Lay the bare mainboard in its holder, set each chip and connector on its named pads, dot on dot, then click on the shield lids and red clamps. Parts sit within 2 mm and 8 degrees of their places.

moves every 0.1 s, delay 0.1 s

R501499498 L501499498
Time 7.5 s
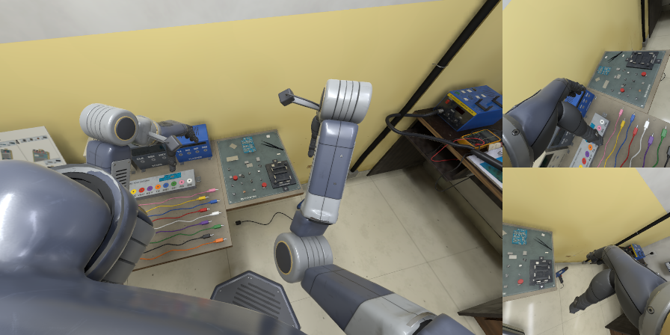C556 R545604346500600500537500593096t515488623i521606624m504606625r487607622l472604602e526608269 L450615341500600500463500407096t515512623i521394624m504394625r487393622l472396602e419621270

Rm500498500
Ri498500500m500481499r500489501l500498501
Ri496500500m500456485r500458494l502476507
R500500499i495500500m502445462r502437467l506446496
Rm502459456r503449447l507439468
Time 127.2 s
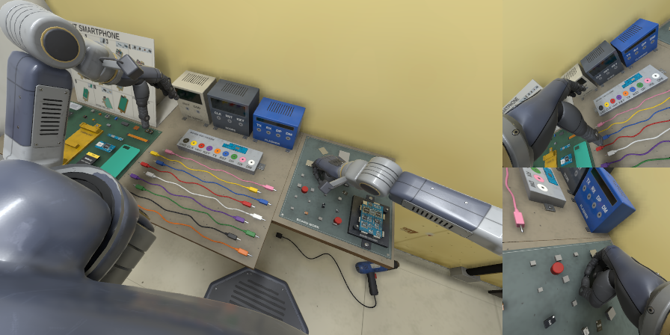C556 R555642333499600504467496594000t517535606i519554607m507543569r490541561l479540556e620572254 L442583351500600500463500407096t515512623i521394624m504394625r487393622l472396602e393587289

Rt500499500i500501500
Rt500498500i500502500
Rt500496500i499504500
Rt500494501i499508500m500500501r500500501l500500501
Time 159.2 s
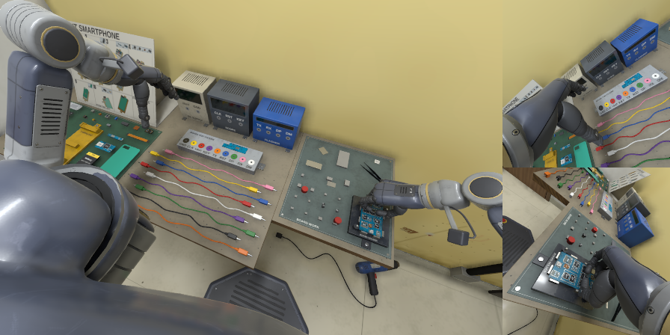C556 R587637305497600502411497546005t518532606i519559608m507545565r490541558l478541552e623585219 L442583351500600500463500407096t515512623i521394624m504394625r487393622l472396602e393587290

Rt500497500m500499506r500499504l500499504
Rm500500506l500499503
Rm499500505
Rm499500504r500500502l501500502
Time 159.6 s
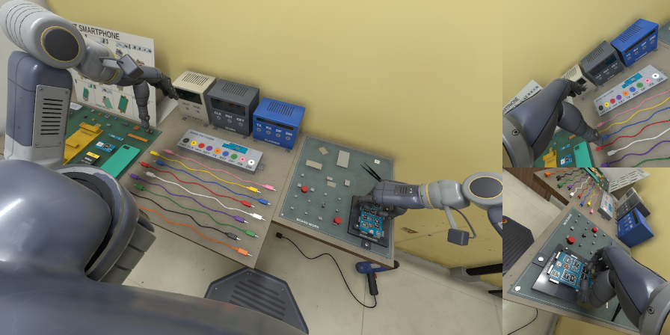C556 R587637305497600502411497546011t518529607i518565608m507544571r490540562l478540556e623585219 L442583351500600500463500407096t515512623i521394624m504394625r487393622l472396602e393587290

Rr500500502
R500498499r500500502
R501496500r500500502l500500502
R504495504500499500500r500500502
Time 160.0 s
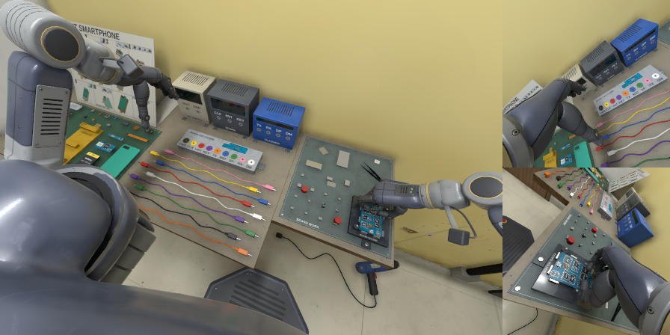C556 R587636305497600502411497546011t518529606i518566608m506544574r490540564l479540558e623584219 L442583351500600500463500407096t515512623i521394624m504394625r487393622l472396602e393587290

R509496509500498500500
R516498518500497500500r500500501e502494522
R522499526500496500500l500499501e502492530
R525500529500496500500e500493534
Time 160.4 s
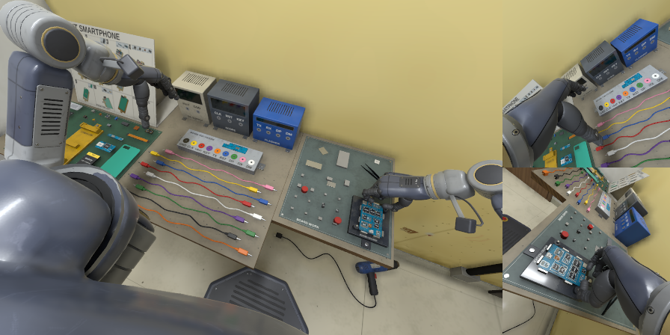C556 R593635313497600501409497542011t518529606i518566608m506544574r490540566l478539559e624582228 L442583351500600500463500407096t515512623i521394624m504394625r487393622l472396602e393587290

R524501527500496500500e498494534
R518501520500497500500
R511502512501498499500
R505502505501499499500
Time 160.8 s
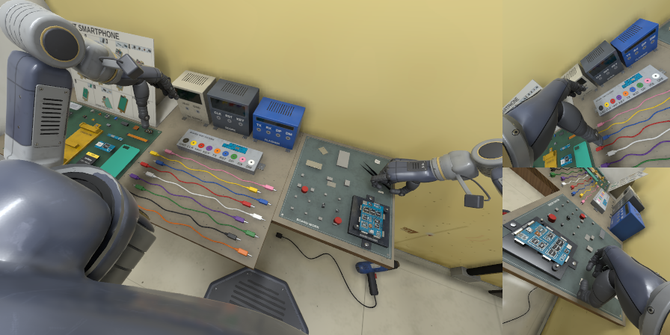C556 R602636322497600501407497538011t518529606i518566608m506544574r490540566l478539560e622580239 L442583350500600500463500407096t515512623i521394624m504394625r487393622l472396602e393587289

hold
R500500499
hold
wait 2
R499507499
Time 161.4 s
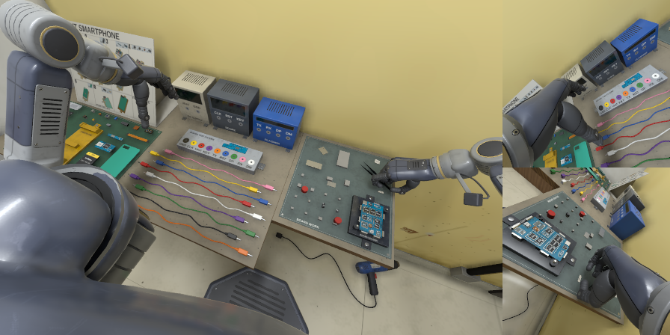C556 R602636323497600502407497538011t518529606i518566608m506544574r490540566l478539560e622580240 L442583351500600500463500407096t515512623i521394624m504394625r487393622l472396602e393587290

R499513499
R499514499
R500511499
R500507499
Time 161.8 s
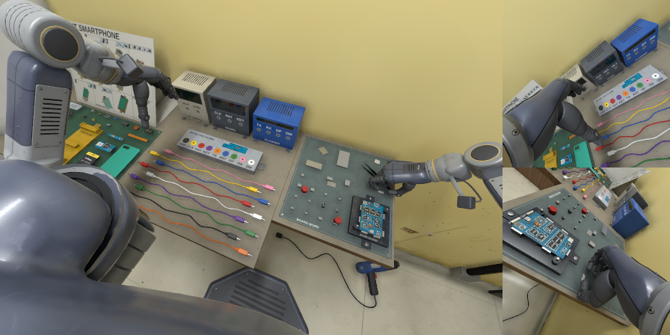C556 R602641323497600501407497538011t518529606i518566608m506544574r490540566l478539560e621583240 L442583351500600500463500407096t515512623i521394624m504394625r487393622l472396602e393587290

R500504499
hold
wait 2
Rt500505500i500495500
hold
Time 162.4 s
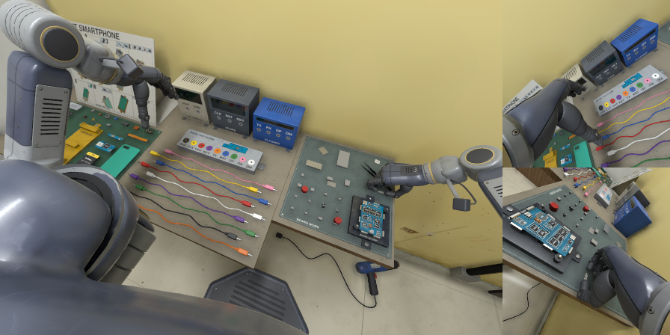C556 R602643323497600502407497538011t518529606i518565608m506544574r490540566l478539560e621584240 L442583351500600500463500407096t515512623i521394624m504394625r487393622l472396602e393587290

Ri500495500
Ri501495500
Ri501495500
R500501499t500498500i500499500
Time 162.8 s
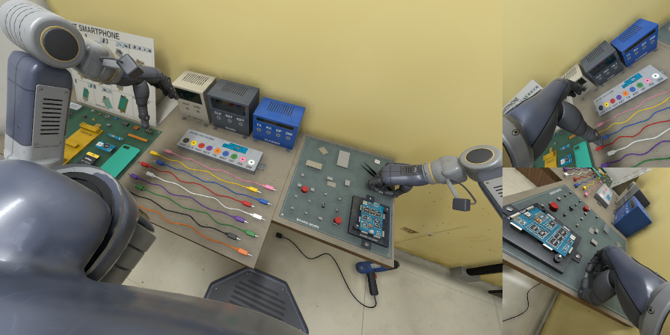C556 R602643323497600502407497538004t518533606i518560608m506544574r490540566l478539560e621584240 L442583351500600500463500407096t515512623i521394624m504394625r487393622l472396602e393587290

Rt500501498i500498498m500500498r500500499l501501498
Ri500498498m500500497r500500497
R501498499t500504499i500496499l501500497
R500494499t500503499m500500497r500500497l500500497
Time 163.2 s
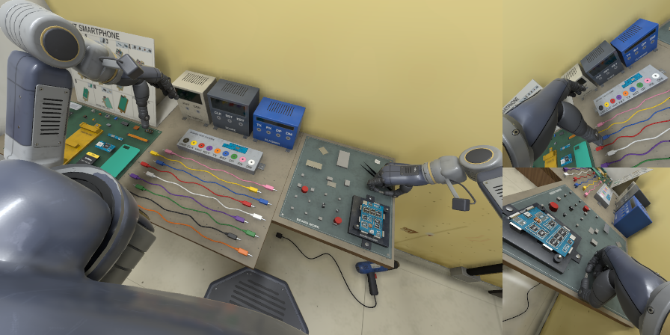C556 R602643323497600502407497538004t518533605i518560607m506544572r490540564l479540558e621584240 L442583351500600500463500407096t515512623i521394624m504394625r487393622l472396602e393587290

R498488497m500500497r500500497
R496482493t500504498m500500497r500500497l500500498e505491493
R492481487500501500500i501495498m500500497r500500497l500501498e506491487
R486486481500502500500e505496480
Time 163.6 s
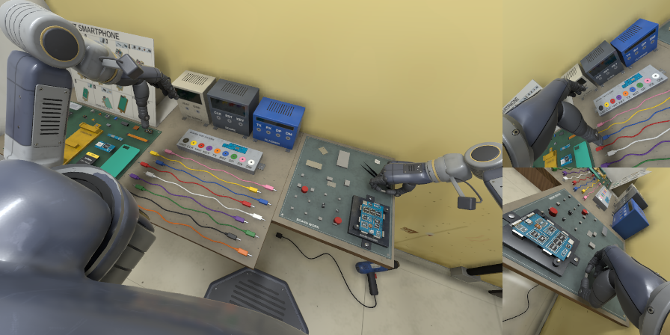C556 R600637321497600502407497538004t518533606i518560608m506544568r491540560l479539555e623581236 L442583350500600500463500407096t515512623i521394624m504394625r487393622l472396602e393587289

R483492477500502500500m500500497r499501498l500501498
R482497476500502501500
R485500479500502501500
R489502485i501495497m500501499r500502499l500501499
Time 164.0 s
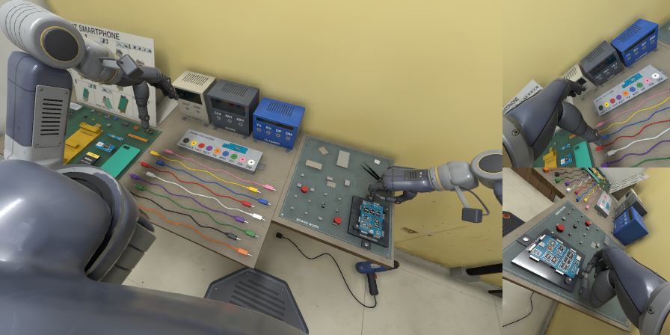C556 R593634311497600502409497541004t518533606i518559609m506544565r490541558l478541553e623583226 L442583351500600500463500407096t515512623i521394624m504394625r487393622l472396602e393587290

R494502492
R498501497
hold
R500500499
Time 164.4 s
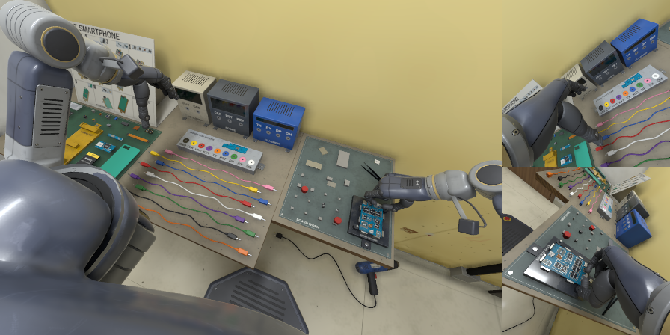C556 R591635309497600502409496541004t518533606i518559608m506545564r490542557l478542552e623583224 L442583351500600500463500407096t515512623i521394624m504394625r487393622l472396602e393587290

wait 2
R500501499500499500500
R500502499500497500500
hold
R500500499
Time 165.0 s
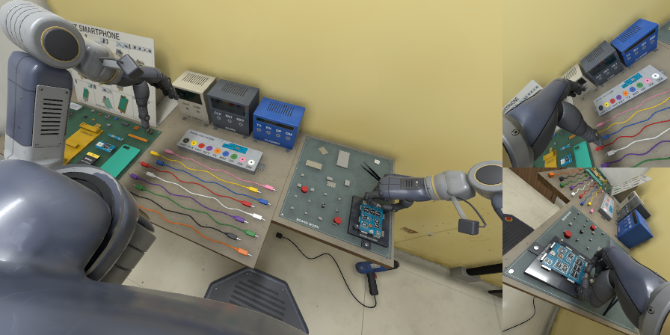C556 R591636308497600501408496539004t518533606i518559608m506545564r490542557l478542552e623584225 L442583351500600500463500407096t515512623i521394624m504394625r487393622l472396602e393587290

hold
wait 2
R501500499
hold
hold
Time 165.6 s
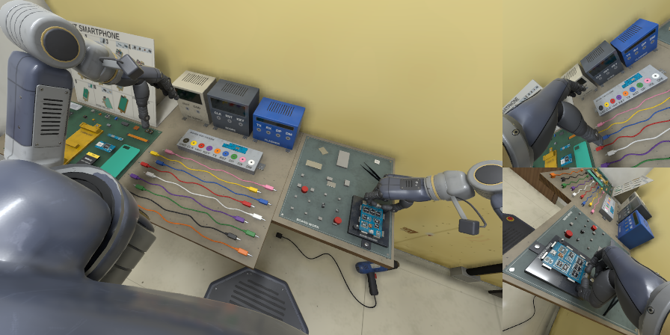C556 R591636308497600501408496539004t518533606i518559608m506545564r490542557l478542552e623584224 L442583351500600500463500407096t515512623i521394624m504394625r487393622l472396602e393587290

hold
R499499499
Re502495502
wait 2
Rt500502499i500496498
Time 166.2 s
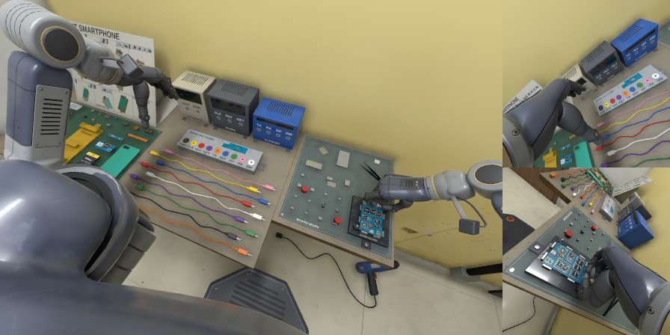C556 R591636308497600501408496539004t518533606i518559608m506545564r490542557l478542552e623582225 L442583351500600500463500407096t515512623i521394624m504394625r487393622l472396602e393587290

Rt500501500i500499500
Rt500499500i500501500
Rt500498500i500503500
Rt500497500
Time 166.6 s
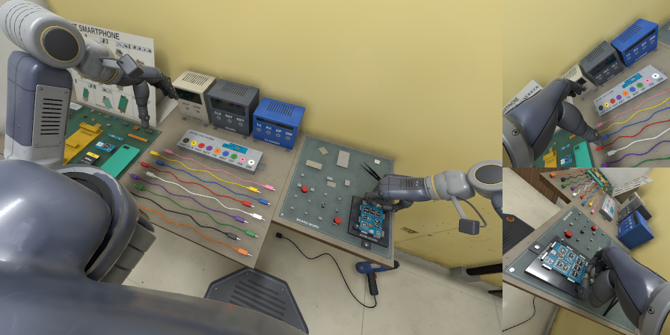C556 R591636308497600501408496539005t518532607i518560608m506545564r490542557l478542552e623582225 L442583351500600500463500407096t515512623i521394624m504394625r487393622l472396602e393587290

Rt500499500i500503500m500499504r500500502l501498502
Rm500500506l500499503
Rm500499506r500497504
R500499499m500499504r500498504l500500503
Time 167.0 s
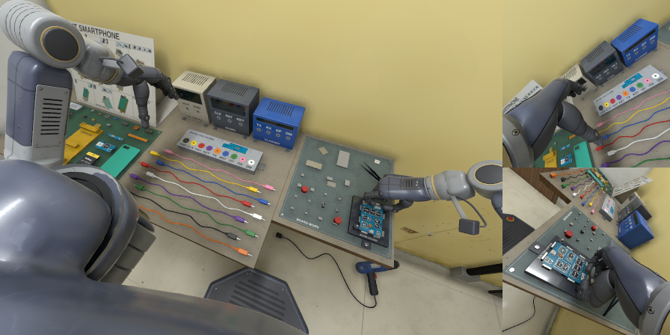C556 R591636308497600501408496539008t518531607i518563608m506544569r490542559l478540554e623582225 L442583351500600500463500407096t515512623i521394624m504394625r487393622l472396602e393587290

R500497499m500499503
R499494499i500500499m500500503r500500502
R493493499r500500502l500500502
R485493500r500500502
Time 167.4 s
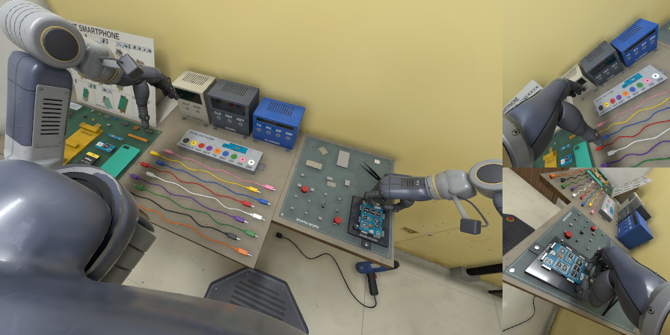C556 R591634308497600501408496539008t518531607i518563608m506543573r490540563l478540557e624582225 L442583351500600500463500407096t515512623i521394624m504394625r487393622l472396602e393587290

R473495501m500500501r500500502
R461498502500501500500r500500502l501500501
R453500503500502500500e499501512
R450500503e499499516
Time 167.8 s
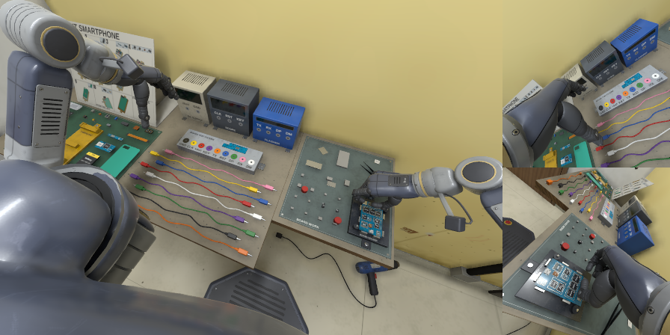C556 R577633309497600501408497540008t518531607i518563608m506543574r490540566l478540558e623583228 L442583351500600500463500407096t515512623i521394624m504394625r487393622l472396602e393587290

R452500502500501500500l500499501e498501518
R457500501501502501500e496503518
R469501501
R481502500
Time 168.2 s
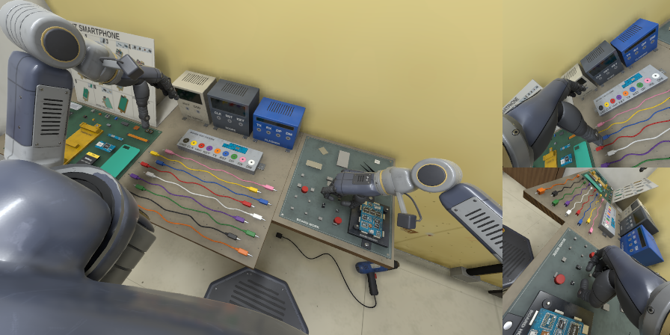C556 R557633310497600502409496542008t518531606i518563608m506543574r490540566l479539559e622583235 L442583351500600500463500407096t515512623i521394624m504394625r487393622l472396602e393587290

R492502500500500500500
R498501499
hold
hold
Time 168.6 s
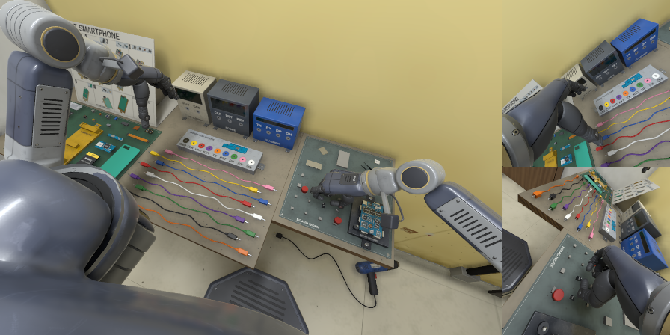C556 R554634311497600502409496542008t518531607i518563608m506543574r490540566l478539560e622584237 L442583351500600500463500407096t515512623i521394624m504394625r487393622l472396602e393587290

hold
R500507499500501500500
R500513499500502500500
R500513499500502500500
R500510500
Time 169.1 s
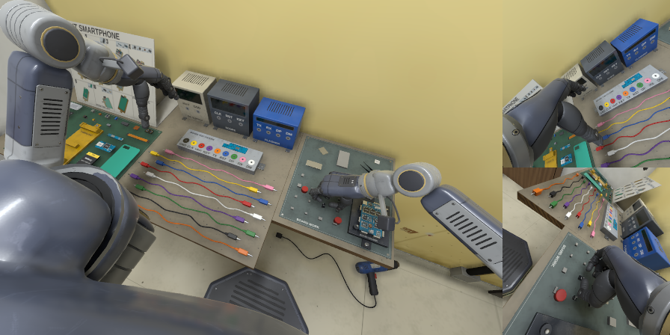C556 R554638311497600501410497544008t518531607i518563608m506543574r490540566l478539560e621586236 L442583351500600500463500407096t515512623i521394624m504394625r487393622l472396602e393587290

R500507499
R500504499
hold
hold
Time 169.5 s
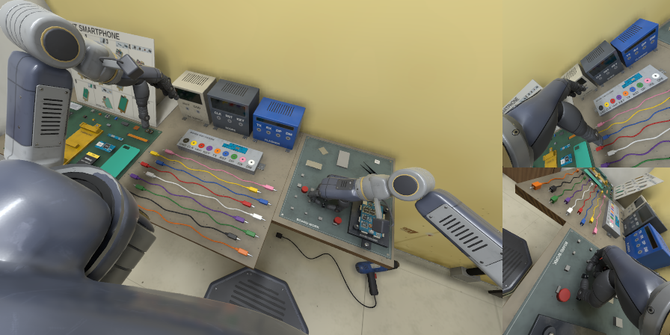C556 R554641311497600501410497544008t518531606i518563608m506543574r490540566l478539560e620587236 L442583351500600500463500407096t515512623i521394624m504394625r487393622l472396602e393587290

hold
Rt500505500i500495500
hold
Ri500495500
Ri501495500
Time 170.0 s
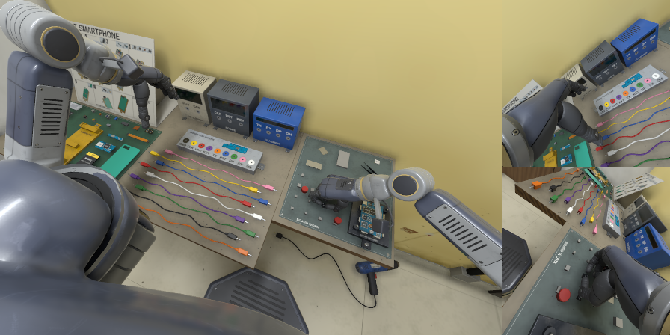C556 R554641311497600501410497544001t518535607i518559608m506543574r490540566l478539560e620587236 L442583351500600500463500407096t515512623i521394624m504394625r487393622l472396602e393587290

Ri501495500
Rt500501500i501495500
Rt500502500i500495500
Rt500500499i500499499
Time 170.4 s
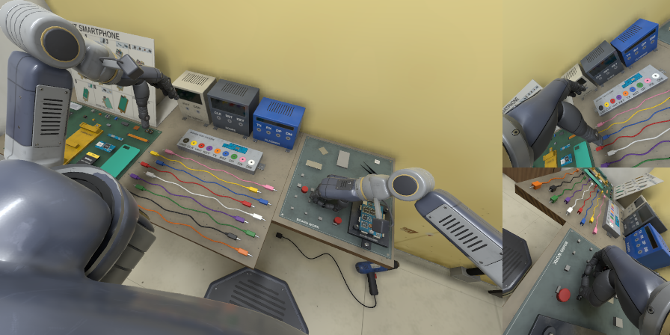C556 R554641311497600502410497544000t518536607i519555609m506543574r490540566l478539560e620587236 L442583351500600500463500407096t515512623i521394624m504394625r487393622l472396602e393587290

Rt500501498i500498498m500500498r500500498l500500498
Rm500500497r500500497
R501499499t500503499i500497499m500500497l501500497
R500496499m500500497r500500497
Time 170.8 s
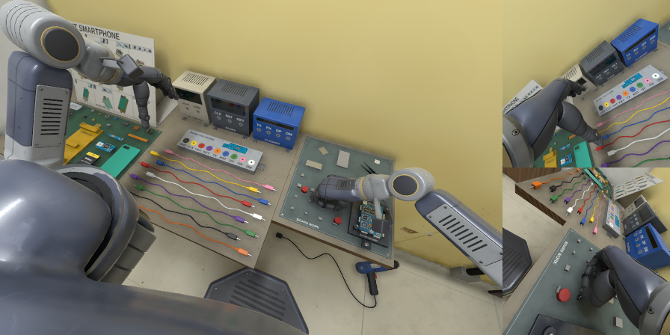C556 R554641311497600501410497544000t518535606i519554608m506543571r490540564l479539557e620587236 L442583351500600500463500407096t515512623i521394624m504394625r487393622l472396602e393587290

R503491497m500500497r500501498l501501498
R508487493r500501498e505491493
R518487487500499500500e507490483
R528490480500498500500e506494472
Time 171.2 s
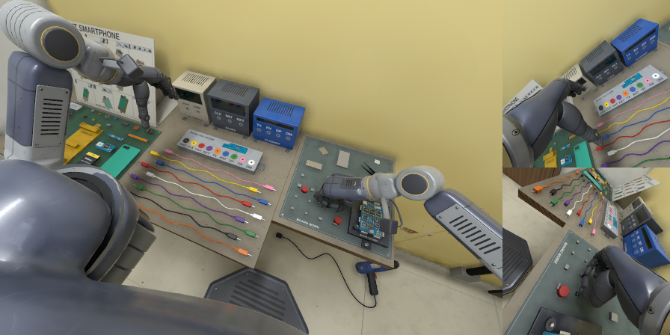C556 R558636308497600502410497544000t517535607i519554608m506543569r490541561l479540555e622584232 L442583351500600500463500407096t515512623i521394624m504394625r487393622l472396602e393587289

R537494474500498500500e503498463
R541497471500497501500e501498459
R541499471500497501500e499497462
R539501472500498500500e497496467
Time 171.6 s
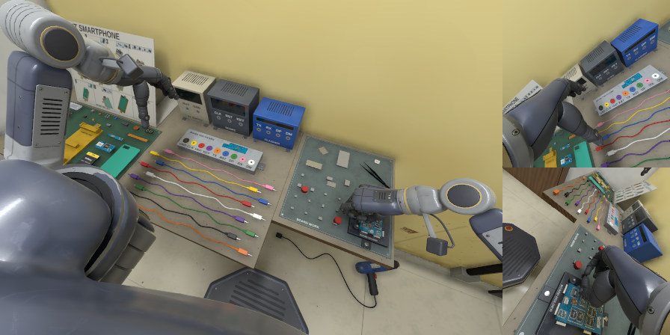C556 R575634296496600502409496540000t517535607i519554608m506543568r490541561l479540555e623583214 L442583351500600500463500407096t515512623i521394624m504394625r487393622l472396602e393587290

R532502478499498499500
R521503485
R511502492500499500500
R504502496
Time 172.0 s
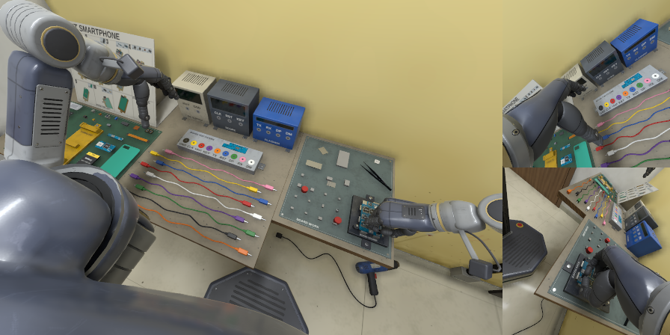C556 R585635289496600502408496538000t517535607i519554608m506543568r490541561l479540555e621583206 L442583351500600500463500407096t515512623i521394624m504394625r487393622l472396602e393587290

hold
hold
hold
R499500500500501500500
R499501500
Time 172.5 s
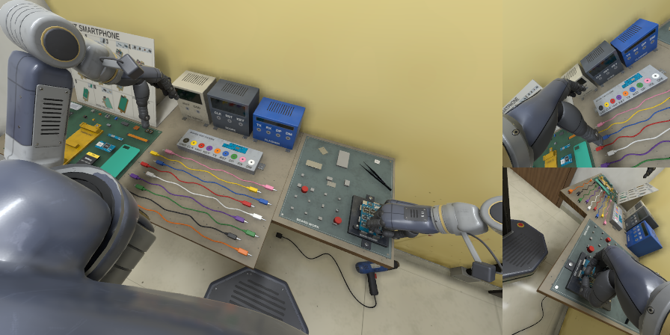C556 R585636289496600502408496539000t517535607i519554608m506543568r490541561l479540555e621583206 L442583351500600500463500407096t515512623i521394624m504394625r487393622l472396602e393587290

R499502500500501500500
hold
R500500499
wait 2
Rt500502499
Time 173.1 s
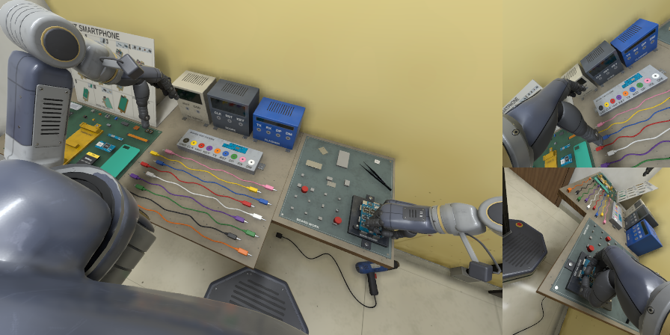C556 R585636290496600502408496539000t517535607i519554608m506543568r490541561l479540555e621583206 L442583351500600500463500407096t515512623i521394624m504394625r487393622l472396602e393587290

Rt500501500i500499500
Rt500499500i500501500
Rt500498500i500503500
Rt500496501i499504500
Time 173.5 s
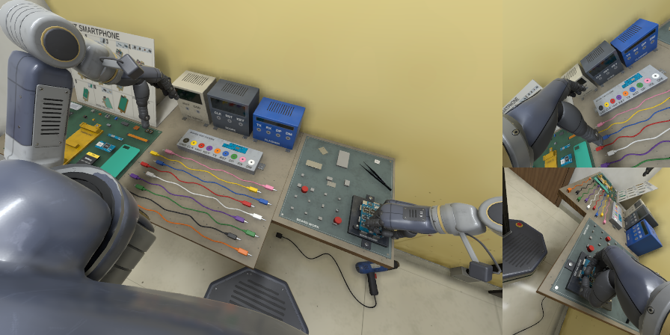C556 R585636290496600502408496539000t517535607i519555608m506543568r490541561l479540555e621583206 L442583351500600500463500407096t515512623i521394624m504394625r487393622l472396602e393587290

Rt500497500i499506500m500500502r500500502l500500502
Rt500499500l500499502
Rm500501503l500499503
Rm500500502r500500502
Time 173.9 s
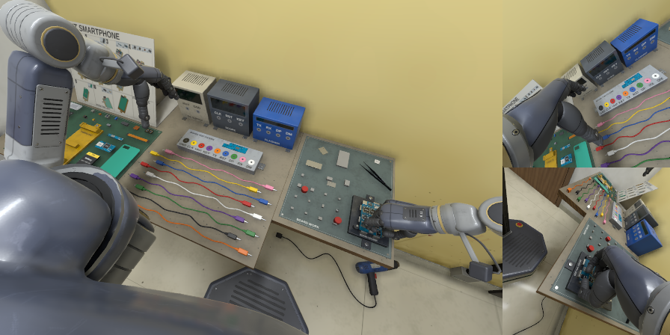C556 R585636290496600502408496539005t517532607i518561608m506544571r490541563l479539558e621583206 L442583351500600500463500407096t515512623i521394624m504394625r487393622l472396602e393587290

Rm500500502l500500502
Rm500500502r500500502
R500497499m500500502
R499495500m500500502
R494494504500501499500
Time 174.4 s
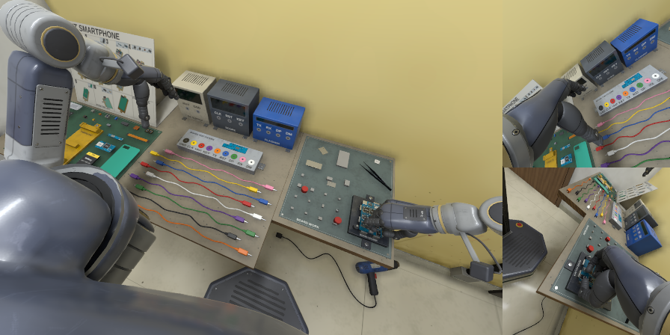C556 R585635290496600502408496540005t517532607i518561608m506543574r490541565l479539559e621583206 L442583351500600500463500407096t515512623i521394624m504394625r487393622l472396602e393587290

R487494509
R476496517499502498500e506495525
R468499525498503497500e507495536
R464500528499503497500e505496542
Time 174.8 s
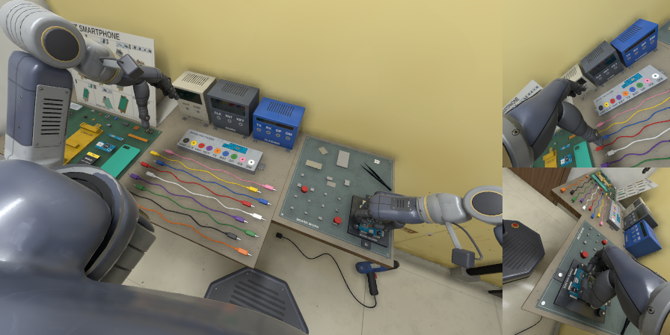C556 R575634297500600500409500542005t517532607i518561608m506543574r490541565l479539559e624581216 L442583351500600500463500407096t515512623i521394624m504394625r487393622l472396602e393587290

R465501526499502497500
R473501519500502498500
R483502512500502499500
R492502505
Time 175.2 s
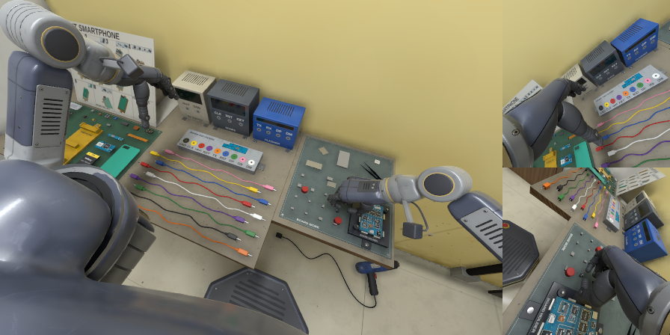C556 R564635306503600498411503545005t517532607i518561608m506543574r490541565l479539559e624581230 L442583351500600500463500407096t515512623i521394624m504394625r487393622l472396602e393587290

hold
R500500499
hold
hold
R501506499
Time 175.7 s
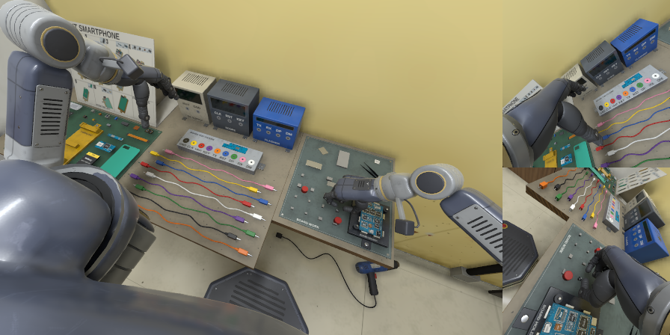C556 R563635307503600498411503545005t517532607i518561608m506543574r490541565l479539559e624581231 L442583351500600500463500407096t515512623i521394624m504394625r487393622l472396602e393587290

R501513498500499500500
R500513498
R500510499
R501507499
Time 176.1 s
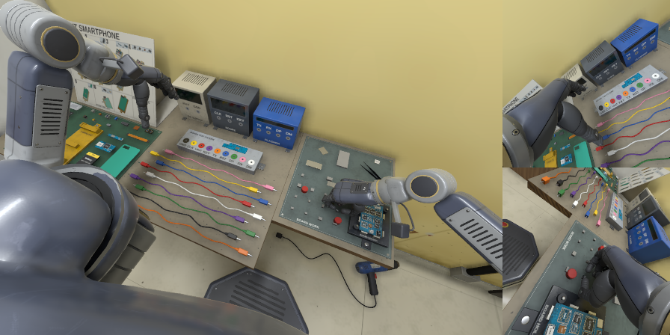C556 R563640307503600498410503544005t517532607i518561608m506543574r490541565l479539559e623584231 L442583351500600500463500407096t515512623i521394624m504394625r487393622l472396602e393587290

R501504499e500500500
Re501497501
hold
hold
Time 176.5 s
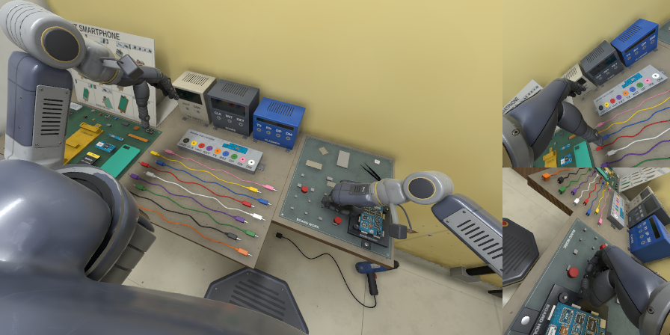C556 R563641307503600498410504544005t517532607i518561608m506543574r490541565l479539559e623583231 L442583351500600500463500407096t515512623i521394624m504394625r487393622l472396602e393587290

R500501499
hold
Rt500501499
hold
Rt501501499
hold
Rt501504500i501495499
Rt500504501i501494500
hold
Rt500502500i501495500
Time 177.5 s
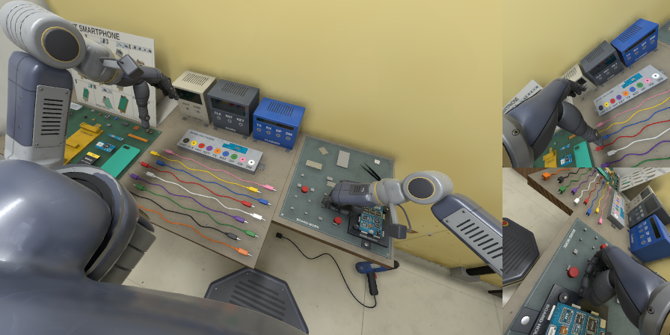C556 R563642306503600498410504544000t518536606i519557608m506543574r490541565l479539559e623584231 L442583351500600500463500407096t515512623i521394624m504394625r487393622l472396602e393587290

Rt500497500i500499499
Rt500499499i500498498m500500498r500500499l500500499
Rm500500497r500500497l500500497
R500498499t500502499i500497499m500500497
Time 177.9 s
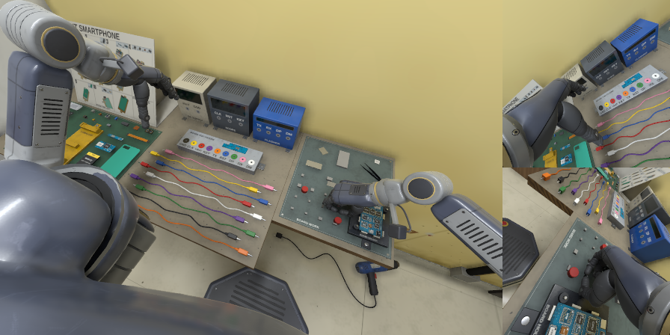C556 R563642306503600498410503544000t518535606i519555607m506543573r490541565l479539559e623584231 L442583351500600500463500407096t515512623i521394624m504394625r487393622l472396602e393587290

R500496500m500500497r500500497
R498495503501500501500m500500497l501501498
R495496506502500502500t500501500
R493498511502500503500t500501500i500499500r499501499
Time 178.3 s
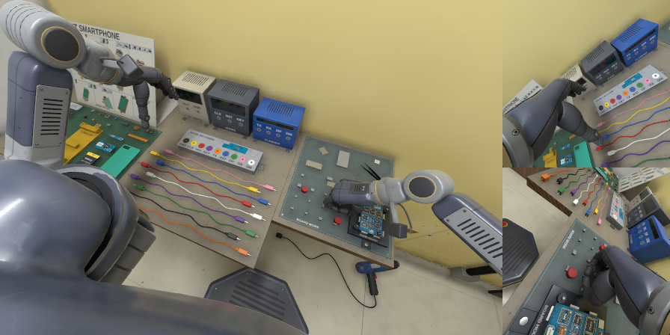C556 R563640308502600499410502544000t518537605i519552607m506543569r490541562l479540556e622584232 L442583351500600500463500407096t515512623i521394624m504394625r487393622l472396602e393587290

R491500514502500503500t500504501i500499501m500500505r500500505l500499504
R492503512501500503500
R494505508501500503500t500504501r500499504
R497504504t500500499
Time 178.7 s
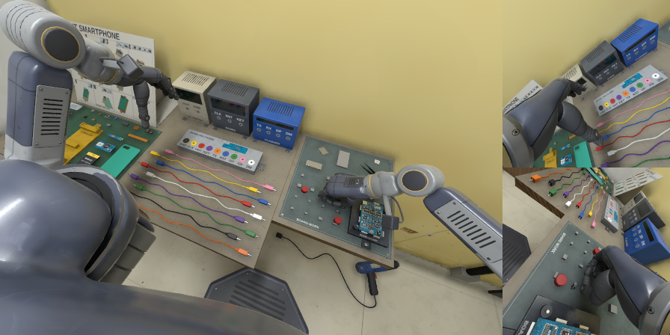C556 R559641313497600501410497544000t518539607i519552608m507543573r490541566l479539559e620587236 L442583351500600500463500407096t515512623i521394624m504394625r487393622l472396602e393587290

R500502500t500502498i500497498m500500499r500500499l500500499
Rm500500497r500500497l500500498
R500500499l500500497
Rm500500497r500500497
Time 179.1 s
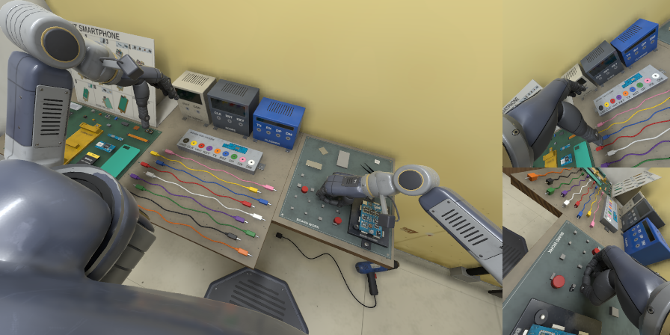C556 R559642314497600502410496544000t517540606i519551607m507543572r490540564l479539558e620588236 L442583351500600500463500407096t515512623i521394624m504394625r487393622l472396602e393587290

R500499499500501500500
R501496495500506500500t500499500i500501500m500500499
R502492490500512500500t500493501i499509500m500500502r500500502l501500502
R504486483500523499500t500488502i498515500m499501503
